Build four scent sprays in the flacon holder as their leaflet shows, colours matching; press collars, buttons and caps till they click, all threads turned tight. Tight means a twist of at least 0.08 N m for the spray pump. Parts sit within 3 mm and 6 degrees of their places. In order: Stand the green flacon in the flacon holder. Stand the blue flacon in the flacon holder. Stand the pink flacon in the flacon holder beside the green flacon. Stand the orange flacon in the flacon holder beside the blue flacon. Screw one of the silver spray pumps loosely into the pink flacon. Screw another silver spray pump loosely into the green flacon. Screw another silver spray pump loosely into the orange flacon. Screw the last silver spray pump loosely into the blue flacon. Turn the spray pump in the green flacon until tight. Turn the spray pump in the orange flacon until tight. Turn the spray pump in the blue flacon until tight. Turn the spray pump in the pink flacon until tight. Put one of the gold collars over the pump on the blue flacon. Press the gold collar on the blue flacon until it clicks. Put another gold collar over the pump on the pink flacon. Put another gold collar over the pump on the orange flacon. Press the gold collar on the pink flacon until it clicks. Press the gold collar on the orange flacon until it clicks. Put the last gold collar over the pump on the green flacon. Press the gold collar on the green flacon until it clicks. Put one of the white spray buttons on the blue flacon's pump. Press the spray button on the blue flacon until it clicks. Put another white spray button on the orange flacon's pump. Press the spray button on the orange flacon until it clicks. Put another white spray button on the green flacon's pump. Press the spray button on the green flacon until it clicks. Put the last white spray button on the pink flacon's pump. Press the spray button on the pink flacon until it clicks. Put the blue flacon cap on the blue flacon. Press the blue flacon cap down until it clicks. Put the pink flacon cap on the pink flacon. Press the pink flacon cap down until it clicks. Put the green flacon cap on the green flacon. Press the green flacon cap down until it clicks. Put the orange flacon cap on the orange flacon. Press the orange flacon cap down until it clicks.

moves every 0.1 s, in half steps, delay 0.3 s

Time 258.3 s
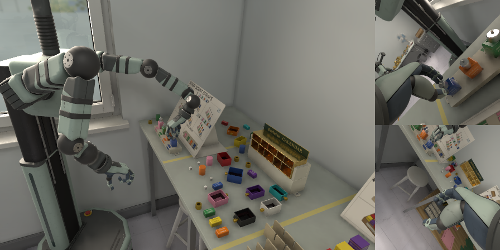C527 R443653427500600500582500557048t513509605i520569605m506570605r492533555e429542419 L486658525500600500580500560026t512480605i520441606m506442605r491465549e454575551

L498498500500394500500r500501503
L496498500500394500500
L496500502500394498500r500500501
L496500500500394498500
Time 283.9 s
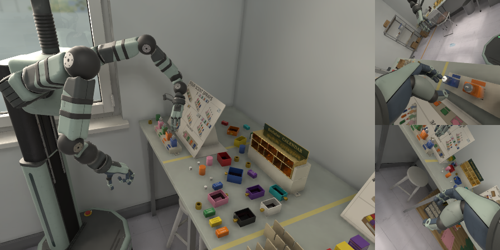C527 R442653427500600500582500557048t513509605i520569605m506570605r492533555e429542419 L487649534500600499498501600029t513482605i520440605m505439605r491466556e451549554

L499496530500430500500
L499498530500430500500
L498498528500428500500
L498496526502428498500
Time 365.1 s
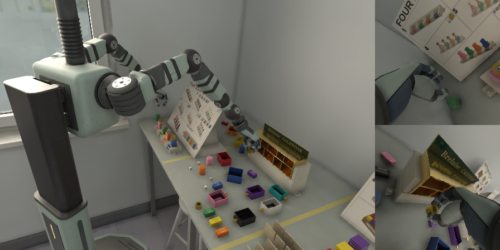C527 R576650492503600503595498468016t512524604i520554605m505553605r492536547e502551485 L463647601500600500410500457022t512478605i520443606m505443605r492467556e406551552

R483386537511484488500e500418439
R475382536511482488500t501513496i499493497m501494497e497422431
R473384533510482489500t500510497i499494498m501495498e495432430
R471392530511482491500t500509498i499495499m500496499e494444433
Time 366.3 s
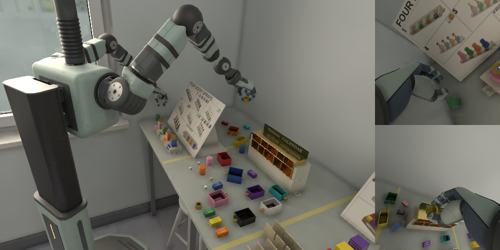C527 R566598508516596524599486492017t512524604i520554605m505553605r492536547e500517453 L463647601500600500410500457022t512478605i520443606m505443605r492467556e406551552

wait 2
R492498505500498500500
R471498525498490501500
R437500553494478501500e488500522
R396504579490464504500e482498528 L497498499
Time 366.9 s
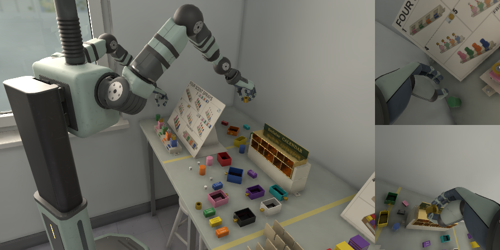C527 R566599508516596524599486492017t512524604i519554605m505553605r492536547e500517453 L463647601500600500410500457022t512478605i520443606m505443605r492467556e406551552

R355506597487452506500e473496536
R325508601484442505500e466492540
R299512594483434503500e461494543
R291514573482432502500e460496541
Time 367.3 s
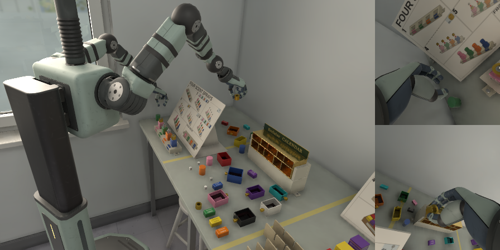C527 R554599518511597522599487508017t512524604i519554605m505553605r492536547e497516456 L463647601500600500410500457022t512478604i520443606m505443605r492467556e407551552

R294516550481434500500e460498539
R315514528481440500500e464498537
R348514509486450500500e470500528
R390510500490462499500e479502520
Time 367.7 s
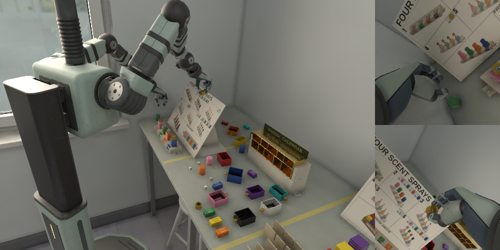C527 R509602539501599511582493557017t512524604i519554605m505553605r492536547e486513466 L463647602500600500410500457022t512478604i520443606m505443605r492467556e406551552

R434506496493476500500e489504512
R474500495e499502506
R495500496
hold
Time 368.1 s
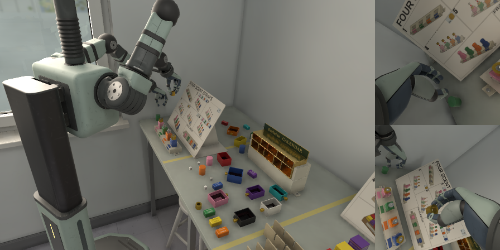C527 R482605541500600501561499579017t512524604i519554605m505553605r492536547e481513469 L462647602500600500410500457022t512478605i520443606m505443605r492467556e407551552

hold
hold
hold
hold
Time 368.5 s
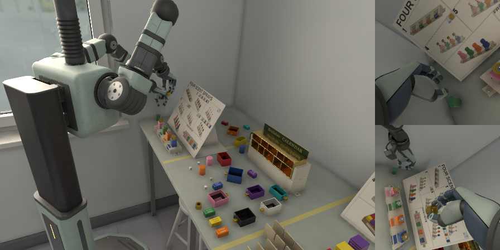C527 R479605541500600500557500582017t512524604i519554605m505553605r492536547e481513470 L463647602500600500410500457022t512478605i520443606m505443605r492467556e407551552

R502500496
hold
hold
R498498497
hold
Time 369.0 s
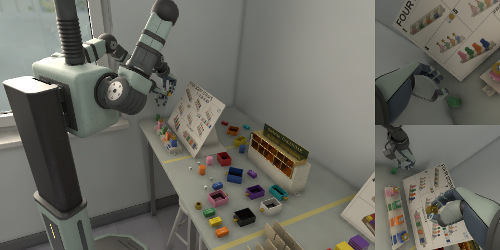C527 R479605541500600500557500582017t512524604i519554605m505553605r492536547e481513470 L463647602500600500410500457022t512478605i520443606m505443605r492467556e406551552

R498506497
R499526498
R499552498500498500500
R499578498
R501594497
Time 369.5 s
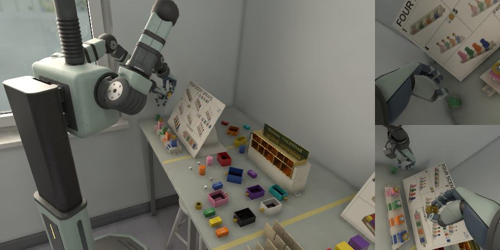C527 R479607540500600500557500582017t512524604i519554605m505553605r492536547e481514471 L463647601500600500410500457022t512478605i520443606m505443605r492467556e407551552

R499604498
R498604497
R497602495
R498588497
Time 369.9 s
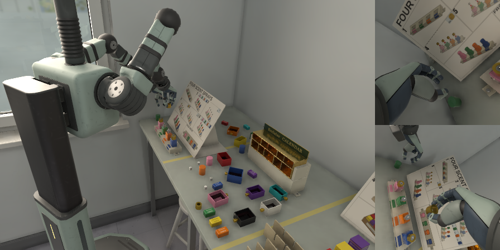C527 R479626541500600499557501582017t512524604i519554605m505553605r492536547e483524482 L463647602500600500410500457022t512478605i520443606m505443605r492467556e407551552

R498568497
R498544497
R499518498
R501502497
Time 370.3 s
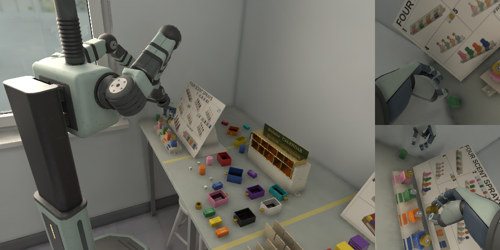C527 R479645540500600499557501582017t512524604i519554605m505553605r492536547e483537492 L463647602500600500410500457022t512478604i520443606m505443605r492467556e406551552

hold
hold
hold
R499510498
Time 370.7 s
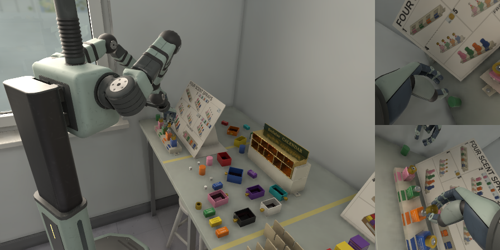C527 R479648540500600500557500582017t512524604i519554605m505553605r492536547e483540493 L463647602500600500410500457022t512478604i520443606m505443605r492467556e407551552

R499524498
R500530496t500516495i500492498m500494498
R500530496
R499528498
R499526498
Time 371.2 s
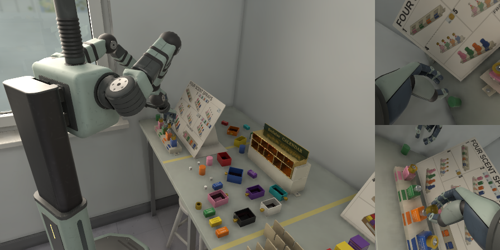C527 R479651540500600500557500582017t512524604i519554605m505553605r492536547e483543494 L463647602500600500410500457022t512478604i520443606m505443605r492467556e406551552

R498516497
hold
Rt503516495
hold
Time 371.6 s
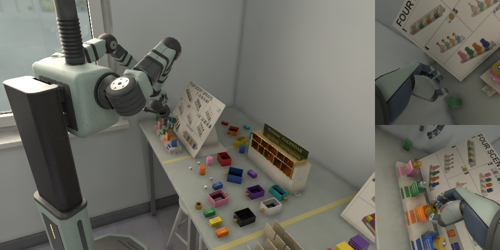C527 R479657540500600499557501582017t511524604i521553605m505554605r492536547e483547496 L463647602500600500410500457022t512478605i520443606m505443605r492467556e406551552

hold
Rt501508498i499496499m500496499
R499498498t499500500i500499500m500499500
Rt499499500i500501500m500501500
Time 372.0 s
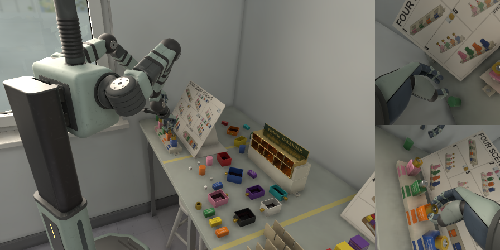C527 R479657540500600500557500582016t511524604i521553605m505554605r492536547e483547496 L463647602500600500410500457022t512478605i520443606m505443605r492467556e406551552

R499496498
R501486497t500500499i500501500m500501500
R501476497t500499500i500501500m500501500
R501474497t500497500i500504500m500504500e508486490
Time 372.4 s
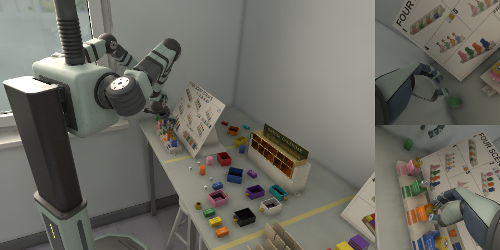C527 R479657540500600500557500582020t511522604i521555605m505555605r492536547e483547496 L463647602500600500410500457022t512478605i520443606m505443605r492467556e406551552

R500480496i500503500
R500490496i500503500r500499502
Rt501499501i499502500r500499504
R499498498r500499504
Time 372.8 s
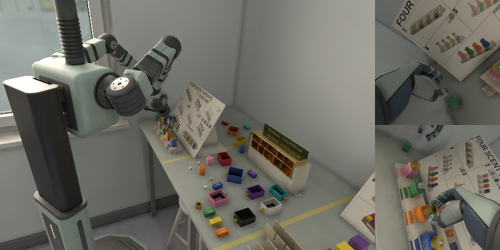C527 R479653540500600500557500582023t511521604i521556605m505557605r492536547e483544495 L463647602500600500410500457022t512478605i520443606m505443605r492467556e406551552

Rt501500500r500499505
Rt501503500i500497500m500498500r500499505
R499500498t501506500i500494500m500495500
Rm500495500
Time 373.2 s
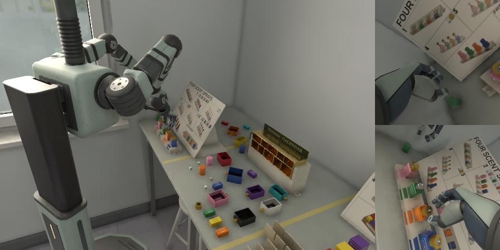C527 R479652540500600500557500582028t512519605i520560606m505559605r492535551e484543494 L463647602500600500410500457022t512478604i520443606m505443605r492467556e406551552

R501502497t500505500i500494500m500495500
Rt500505500i500494500m500495500
Rt500505500i500494500m500495500
R499500498t500505500m500495500
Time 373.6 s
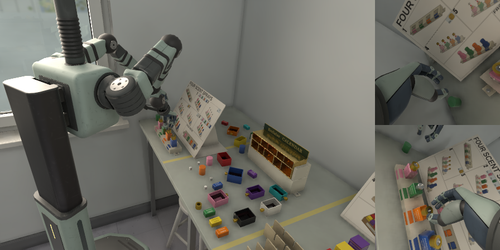C527 R479652540500600500557500582019t512524605i520555606m505555606r492534555e484543494 L463647602500600500410500457022t512478604i520443606m505443605r492467556e406551552

Rt500505499i499497499m500497499
Rt500501500i500499500m500498500
R498500497t500501500
R498502497
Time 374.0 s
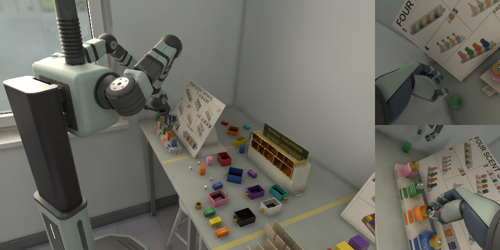C527 R479652540500600500557500582006t513530605i520548606m505549606r492534556e484544494 L463647602500600500410500457022t512478605i520443606m505443605r492467556e406551552

R501508497
R501512497
R499514498t500499500
R498518497500500500500i500501500
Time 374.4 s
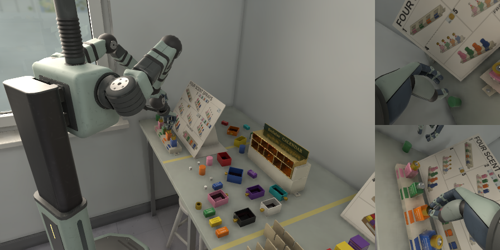C527 R479653540500600500557500582003t513532605i520547606m505547606r492534556e484545495 L463647602500600500410500457022t512478605i520443606m505443605r492467556e406551552

R498522497m501501500
R500524496
R500526496i500502500m501502501
R500526496t501500500m500501500
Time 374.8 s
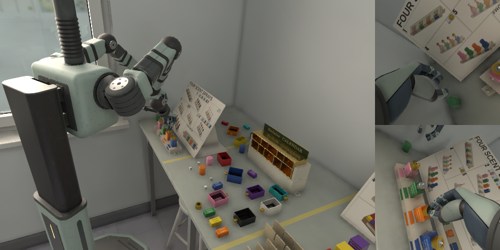C527 R479654540500600501557499582003t512530605i520546605m505546605r492534556e484545495 L462646601500600500409500457022t512478604i520443606m505443605r492467556e407551552

hold
hold
Rt502503500i500499500m500499500
Rt502509497i499496499m499496498r500500498
Rt502512496i499495498m499494498
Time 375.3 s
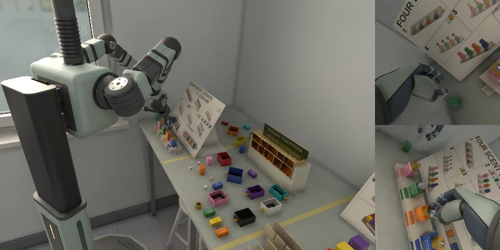C527 R479654540500600501557499582003t512531604i519547605m505547605r492534556e484546495 L462646601500600500410500457022t512478604i520443606m505443605r492467556e407552552

R500512496t502507498i500498499m500499499
R501498494t502497500i500505500m500508501r500500501
R502490499t501488502i501511502m501513502
R499486498t500487502i501510502
R496484493m500506501r500500501
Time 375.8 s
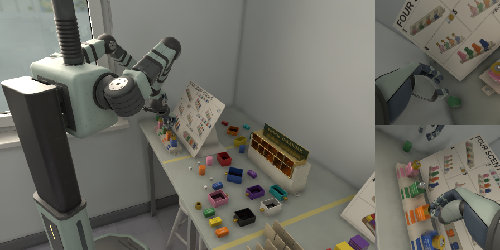C527 R479654540500600500557500582000t512535603i519545604m505544603r492534554e484545495 L462647601500600500410500457022t512478604i520443606m505443605r492467556e407552552

R497482492
hold
R500496500
hold
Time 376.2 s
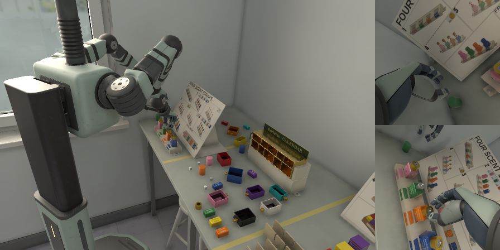C527 R479652540500600500557500582021t513523605i520556606m505556605r492534555e483543494 L463647602500600500410500457022t512478604i520443606m505443605r492467556e406551552

hold
hold
hold
R500478496i500501500m500501500
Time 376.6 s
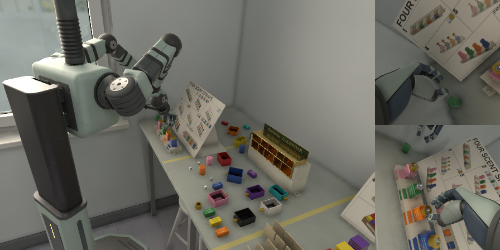C527 R479651540500600500557500582022t513522605i520556606m505557605r492534556e483543494 L463647602500600500410500457022t512478605i520443606m505443605r492467556e406551552

R501454497t500496500i500505500m500504500
R502426499t500495500i500506500m500505500
R499408498
R499392498
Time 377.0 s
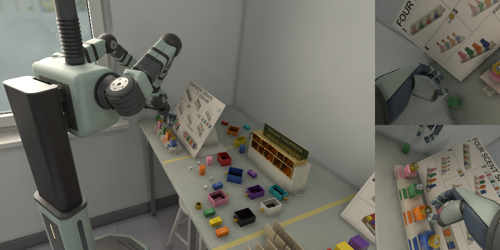C527 R479650540500600500557500582022t513522605i520556606m505557605r492534556e483541493 L463647602500600500410500457022t512478604i520443606m505443605r492467556e406551552

R501388497m500501500
R501388497t500499500e500436439
R499388498e499444437
R499392498e495452439
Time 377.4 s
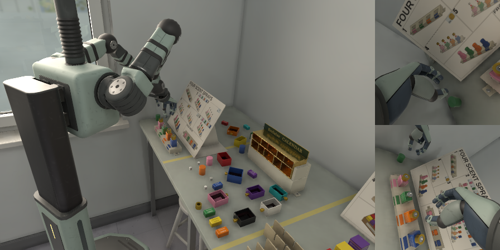C527 R479628540500600500557500582032t513517605i520562606m505562605r492534556e482523482 L463647602500600500410500457022t512478605i520443606m505443605r492467556e406551552

R499396498
R499418498
R499442498
R500470500
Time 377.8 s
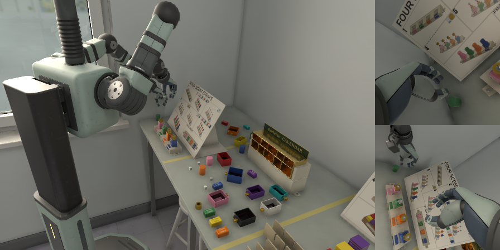C527 R479605540500600500557500582033t512517605i520562606m505562605r492534556e481512468 L463647602500600500410500457022t512478605i520443606m505443605r492467556e406551552

R500488500
hold
hold
hold
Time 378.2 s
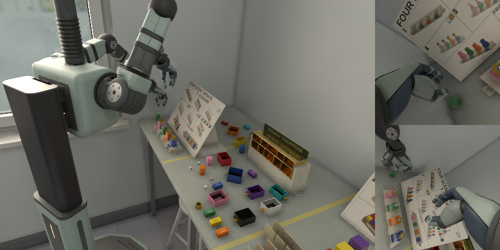C527 R479595540500600500557500582033t512517605i520562606m505562605r492534556e480509464 L463646601500600500410500457022t512478605i520443606m505443605r492467556e406551552

R501502494
R506510491496498500500
R513522487490492499500
R520534483486488500500e511510510
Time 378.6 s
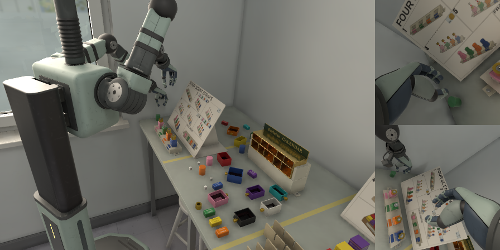C527 R479595540500600500557500582033t512517605i520562606m505562605r492534556e480509464 L463647601500600500410500457022t512478604i520443606m505443605r492467556e406551552

R527544476479484501500e514512510
R531552467476480503500e520514509
R537560458474474504500e525518510
R541568449473468505500e528520511
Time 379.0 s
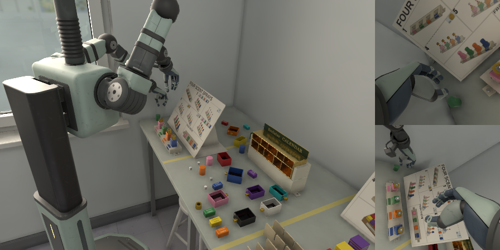C527 R483602537500599489550509586033t512517605i520562606m505562605r492534556e482511465 L463647602500600500410500457022t512478605i520443606m505443605r492467556e407551552

R545572439469464507500e530524510
R547576431471462511500e532528511
R548576421473458514500e536530508
R546576410475452516500e537532507
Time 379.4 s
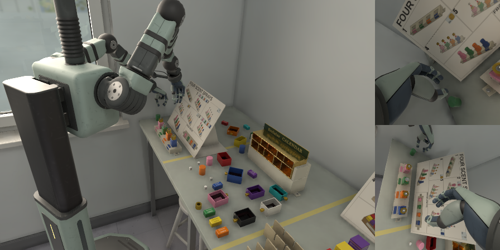C527 R492616526501595470529529591033t512517605i520562606m505562605r492534556e488514466 L463647601500600500410500457022t512478604i520443606m505443605r492467556e406551552

R545572402477448519500e537534507
R542568394481448523500e536536506
R541564388487446525500e537536503
R536556384492446526500e536538501
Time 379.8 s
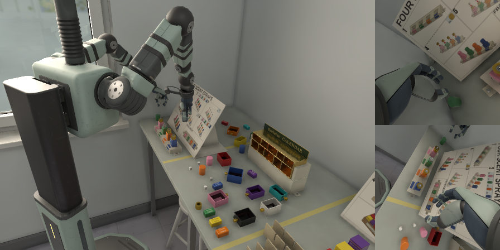C527 R500630511503589455499545589033t512517605i520562606m505562605r492534556e493519467 L463647601500600500410500457022t512478604i520443606m505443605r492467556e407551552

R532548377498444527500e535538499
R527540377505446527500e534536498
R521530379510448527500e533536496
R518520381513448525500e530536495
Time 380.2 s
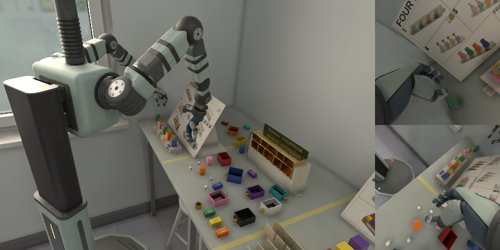C527 R509643487506586449458548577033t512517605i520562606m505562605r492534556e501525467 L463647601500600500410500457022t512478604i520443606m505443605r492467556e406551552

R514512386518452522500e526534493
R508504391520454521500e525532491
R503496399522458520500e524530492
R502488409524460516500e521526492
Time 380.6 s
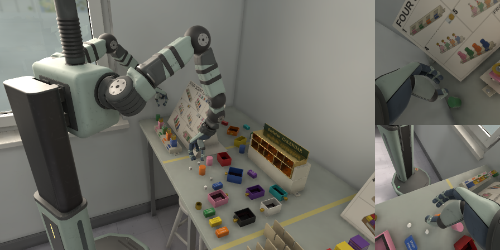C527 R514650459507592461422529555033t512517605i520562606m505562605r492534556e509534465 L463647601500600500410500457022t512478604i520443606m505443605r492467556e406551552

R501482417525464513500e517526494
R497480427522468510500e514520492
R493478436520470509500e512518493
R492478446519474507500e512518493
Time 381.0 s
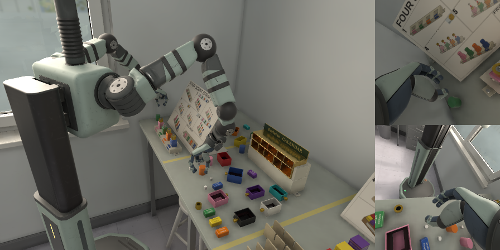C527 R515648440504598479406511533033t512517605i520562606m505562605r492534556e513539463 L463647601500600500410500457022t512478605i520443606m505443605r492467556e406551552

R494478457518478506500e510514496
R495480465514482503500e507510496
R494484475511486503500e503504498
R495490484507492503500e503506498
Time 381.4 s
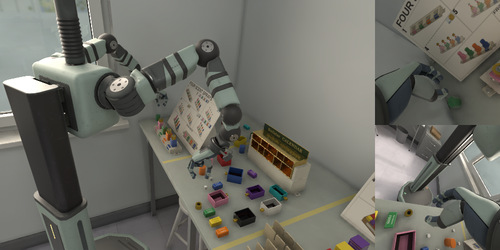C527 R514644429501600494401502515033t512517605i520562606m505562605r492534556e516543461 L463647601500600500410500457022t512478604i520443606m505443605r492467556e406551552

R496494490503496501500
hold
hold
hold
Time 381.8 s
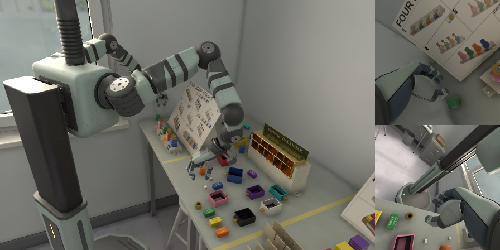C527 R514642425500600500400500509033t512517605i520562606m505562605r492534556e516544461 L463647601500600500410500457022t512478605i520443606m505443605r492467556e406551552

hold
R496498500
R494498501
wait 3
R497514499
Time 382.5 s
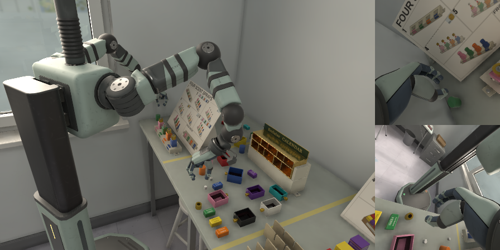C527 R514641425500600500400500508033t512517605i520562606m505562605r492534556e516544461 L463647601500600500410500457022t512478605i520443606m505443605r492467556e406551552

R497534499
R497556499
R497570499
R497578499
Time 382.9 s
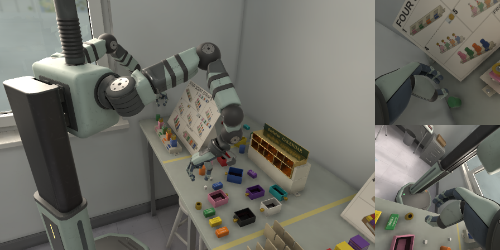C527 R513645426500600500400500508033t512517605i520562606m505562605r492534556e517546461 L463647601500600500410500457022t512478604i520443606m505443605r492467556e406551552

R497576499
R496560498
R497542499
R497520499
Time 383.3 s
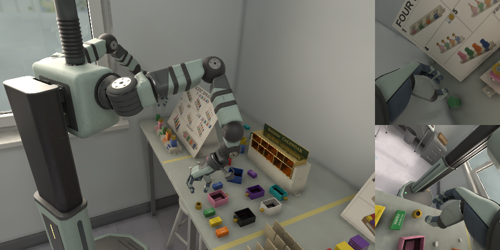C527 R514659426500600500400500508033t512517605i520562606m505562605r492534556e521555459 L463647601500600500410500457022t512478605i520443606m505443605r492467556e407551552

R496506500
hold
R497498499
hold
